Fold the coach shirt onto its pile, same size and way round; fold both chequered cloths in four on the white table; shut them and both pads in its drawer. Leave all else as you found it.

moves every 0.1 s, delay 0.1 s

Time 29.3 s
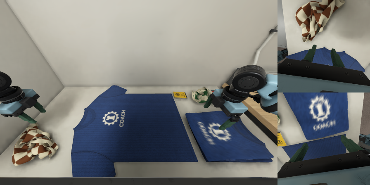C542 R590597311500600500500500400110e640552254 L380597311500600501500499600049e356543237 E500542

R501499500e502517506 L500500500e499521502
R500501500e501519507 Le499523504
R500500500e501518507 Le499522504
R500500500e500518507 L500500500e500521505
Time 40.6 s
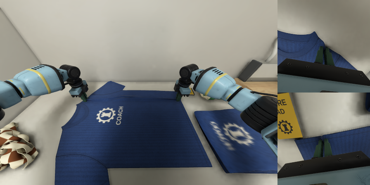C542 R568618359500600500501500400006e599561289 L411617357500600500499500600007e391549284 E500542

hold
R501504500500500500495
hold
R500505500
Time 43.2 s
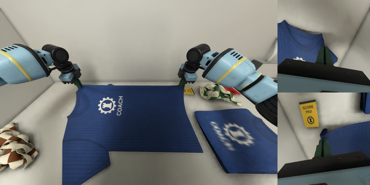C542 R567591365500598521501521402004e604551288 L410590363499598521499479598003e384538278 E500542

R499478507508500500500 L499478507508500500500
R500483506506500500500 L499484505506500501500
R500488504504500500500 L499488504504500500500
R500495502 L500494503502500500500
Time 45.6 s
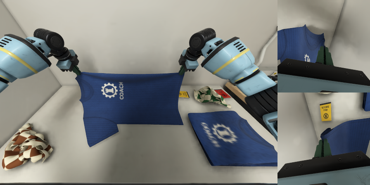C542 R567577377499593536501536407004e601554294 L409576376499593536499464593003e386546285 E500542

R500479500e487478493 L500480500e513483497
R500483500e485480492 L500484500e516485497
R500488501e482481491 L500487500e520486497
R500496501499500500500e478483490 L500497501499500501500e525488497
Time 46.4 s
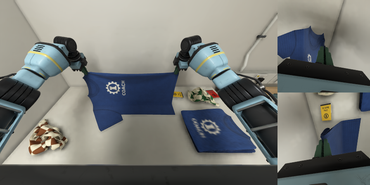C542 R567587394499594533501533406004e588556305 L409586393499594533499467594003e400553300 E500542

hold
hold
hold
hold
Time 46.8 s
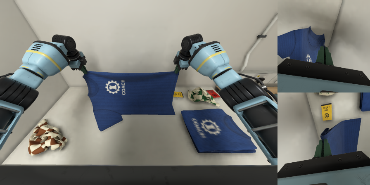C542 R567585394499594534501534406004e588556305 L409584393499594534499466594003e399552300 E500542

hold
hold
hold
R500494502502500500500 L499494502502500500500
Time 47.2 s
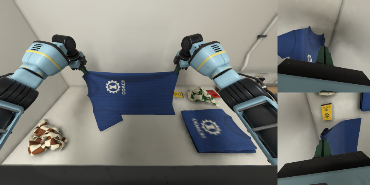C542 R567585394499594534501534406004e588556305 L409584393499594534499466594003e399552300 E500542

R500489505505500500500 L499489505504500500500
R500482508507500500500 L499482508507500500500
R500477510509500500500 L499478510510500500500
R499471513512500500500 L499472513512500500500
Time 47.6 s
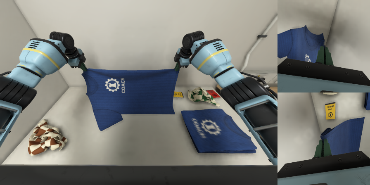C542 R567580396499591540501540409004e589555305 L409579395499591540499460591003e399551299 E500542

R499468515514501500500 L499469515513500500500
R500466516514501500500 L499467516514500500500
R500465516514500500500 L499466516515500500500
R499465516515500500500 L498466516515500500500
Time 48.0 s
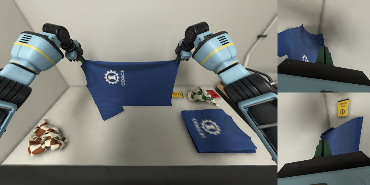C542 R566564404500580559501559420004e590551305 L408564402499580559499441580003e397548298 E500542

R499465515515500500500 L498466516515500500500
R500464516515500500500 L498465516515500500500
R499464515515500501500 L499464515515500500500
R499465514515500501500 L499465514514500500500
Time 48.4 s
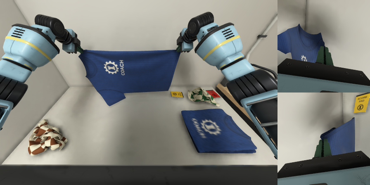C542 R566551410500568573501573432004e590548305 L408551408499568573499427568003e397546298 E500542

R499464514515500500500 L499465514515500500500
R499463514515500500500 L499463514516500500500
R499464513515500500500 L499464513515500500500
R499463513515500500500 L499464513515500501500
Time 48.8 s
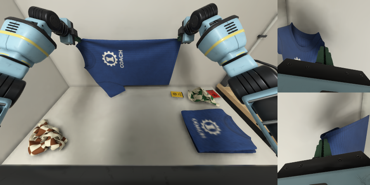C542 R566534416499549587500587451003e588545305 L407534415500549587499413549003e398543299 E500542

R499463513515500500500 L500464513515500501500
R500469511513500500500 L499468511513499500500
R500474509512500500500 L499473509511499500500
R500479507509500500500 L499479507509500500500
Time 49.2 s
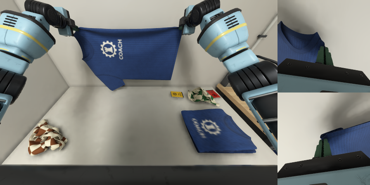C542 R565522421499533594501594467003e587542306 L407522419499533594499406533003e400541300 E500542

R499485504506500500500 L499485505507500500500
R500491502504500500500 L499492503
hold
hold
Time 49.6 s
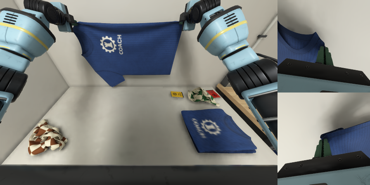C542 R565516423499525597501597475003e585540306 L407517421499526597499403526003e402539300 E500542

hold
hold
hold
hold
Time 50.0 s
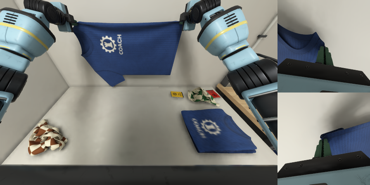C542 R565516423499525597501597475003e585541306 L407517421499526597499403526003e402539300 E500542

R500500500
hold
hold
hold
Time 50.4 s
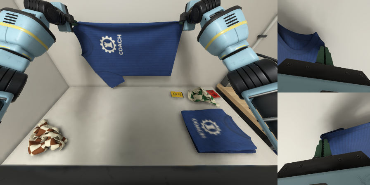C542 R565516423499525597501597475003e585541306 L407517421499526597499403526003e402539300 E500542

hold
hold
hold
hold
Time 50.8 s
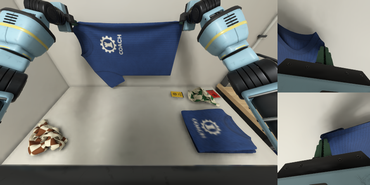C542 R565516423499525597501597475003e585541306 L407517421499526597499403526003e402539300 E500542

hold
hold
hold
hold
hold
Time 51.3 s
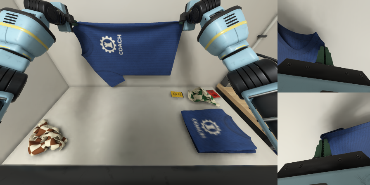C542 R565516423499525597501597475003e585541306 L407517421499526597499403526003e402539300 E500542

hold
hold
hold
hold
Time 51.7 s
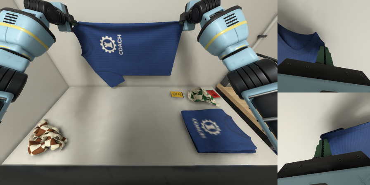C542 R565516423499525597501597475003e585541306 L407517421499526597499403526003e402539300 E500542

hold
R500504500499500500500 L500503500500500500500
R500509500498500500500 L500508500499500500500
R500515501497500501500 L500513500497500501500
R500519500496501501500 L501516499496500501500
R500522493495501500500e510508498 L501519493496500500500e488507495
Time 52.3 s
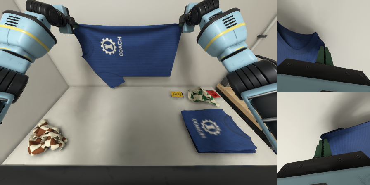C542 R565520423499528596500596472003e585542306 L407520421499528596500404528003e401540300 E500542

R500522485495500500500 L501521485495500500500e481511491
R501522480494499500500 L500521479494500500500e479514489
R500522478494500500500 L501520478494500500500
R500522478494500500500 L500521479494500500500
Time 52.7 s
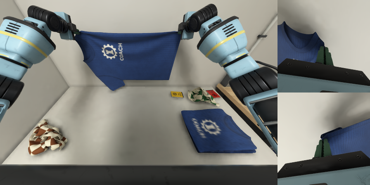C542 R565529418499535594500594465003e591547304 L408528416499535594500406535003e395545297 E500542

R500520478494500500500 L500521478494500500500
R501519478495500500500 L500520477495500499500
R501519477495500500500 L500519477495501499500
R501519477495500500500 L500519477495501500500
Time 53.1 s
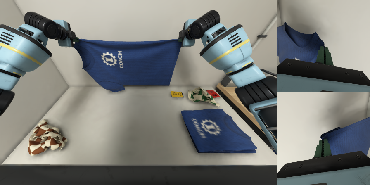C542 R565539407499543590500590457003e600554300 L408538405499543590499410543003e385552290 E500542

R500519477496500500500 L500518477496500500500
R500520478496500500500 L500519477496500500500
R501519477495500500500 L500519477495500500500
R501518477495500500500 L501518478495500500500
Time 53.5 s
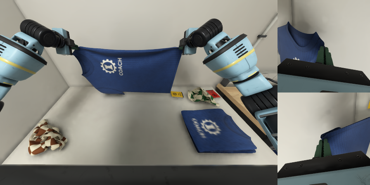C542 R565546398499548588500588452003e605558297 L408545397499548588500412548003e380555286 E500542

R501519477495500500500 L501519478495500500500
R500520478495500500500 L500520477495500500500
R500520478495500500500 L500520478495500500500
R500520478495500500500 L500520478495500500500
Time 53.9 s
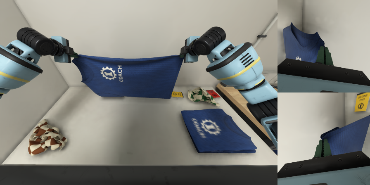C542 R565554389499554584500584446003e610563293 L408554387499554584500416554003e374558279 E500542

R501521478495500500500 L500520478495500500500
R501520478495500500500 L500519478496500500500
R500520478495500500500 L500519478495500500500
R500520478495500500500 L500520478495500500500
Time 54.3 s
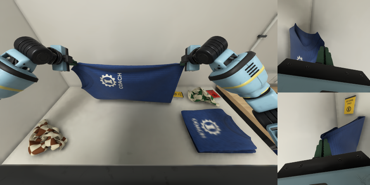C542 R565564378499560580500580440003e616567288 L408563377499560580500420560003e369560271 E500542

R500519479495500500500 L500520478495500500500
R501517481496500500500 L500517481496500500500
R501515483497500500500 L501515484496500499500
R501512487497500500500 L501511488497500499500
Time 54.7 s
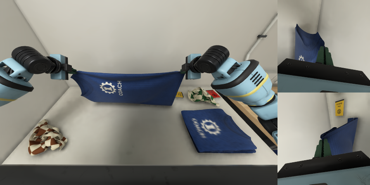C542 R565571370499564576500576436003e619569285 L408570369499564577500423564003e366561267 E500542

R500508492 L500508491498500500500
R500504496
R500501499499500500500
L500500500
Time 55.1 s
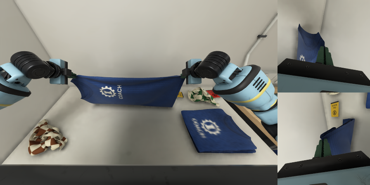C542 R565575366499566575500575434003e621571283 L408574365499566575499425566003e365561264 E500542

hold
hold
hold
L500500500499500500500
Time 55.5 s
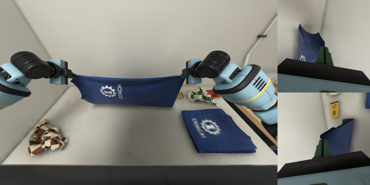C542 R565575366499567574500574433003e620571283 L408574365499566575499425566003e364561264 E500542

hold
hold
hold
hold
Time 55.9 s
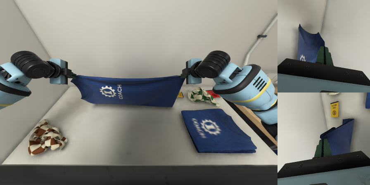C542 R565575366499567574500574433003e620571283 L408574365499567574499426567003e365561264 E500542

hold
hold
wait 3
R500503496499500500500 L500503497
R500507493498500500500 L500506493499500500500
